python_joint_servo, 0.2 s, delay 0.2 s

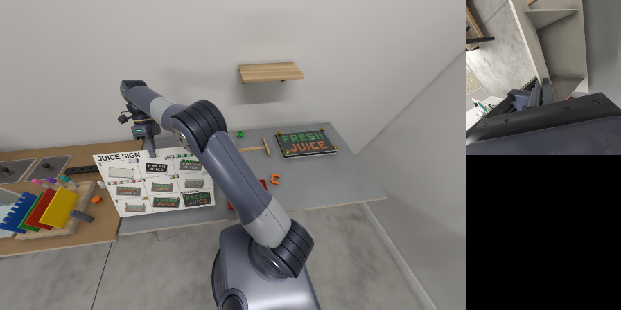R joints -40 55 38 20 109 133, 424 397 278, -49 1 -87, 87 0 -49, 3. Torso joints 590. Base. Head -8 52. Camera 16 145 749, 61 -9 -79, -14 -99 0
arm.servo_j([-0.694, 0.959, 0.659, 0.345, 1.909, 2.322])
arm.gripper.move(0.003)
torso.move(0.590)
base.move(0.000, 0.000, 0.000)
head.move(-0.139, 0.909)

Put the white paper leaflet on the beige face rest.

arm.servo_j([-0.695, 0.964, 0.666, 0.348, 1.900, 2.319])
arm.gripper.move(0.000)
head.move(-0.138, 0.909)
